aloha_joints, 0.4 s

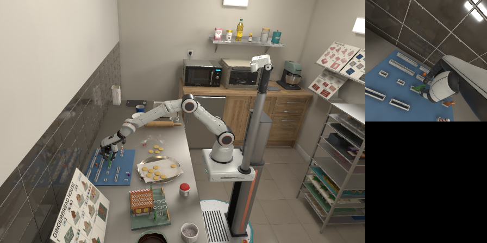R joints 2 43 78 -13 23 4, 852 -9 77, 5 0 -100, 99 -10 5, 5, tips 22 48 177, 22 86 178, 9 62 105, -15 57 93, -31 56 85. Torso joints 581. Base. Camera 558 1387 1100, -12 -88 -46, -99 11 6
[0.028, 0.743, 1.358, -0.219, 0.397, 0.070, 0.04, 0.022, 0.048, 0.177, 0.022, 0.086, 0.178, 0.009, 0.062, 0.105, -0.015, 0.057, 0.093, -0.031, 0.056, 0.085, 0.581, 0.000, 0.000, 0.000]

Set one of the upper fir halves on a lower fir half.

[0.027, 0.742, 1.359, -0.220, 0.396, 0.072, 0.00, 0.021, 0.054, 0.177, 0.023, 0.079, 0.178, 0.009, 0.062, 0.106, -0.015, 0.057, 0.094, -0.030, 0.056, 0.085, 0.581, 0.000, 0.000, 0.000]
